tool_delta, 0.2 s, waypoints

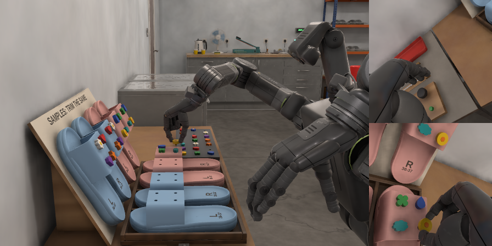R -28 329 1130, 0 100 -1, -91 0 42, 9, tips 15 30 124, 15 63 126, 7 44 65, -10 41 57, -21 42 52. L 162 247 493, 0 100 0, 100 0 2, 96, tips 15 12 123, 21 -106 124, 4 -106 125, -13 -107 122, -28 -104 102. Base. Camera 432, 0 24 97, 100 0 0

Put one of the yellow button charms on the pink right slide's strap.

R500500511500500499491t501508498i501492498m500500500r501499500l501499500 L500500500500500500500 B501500500
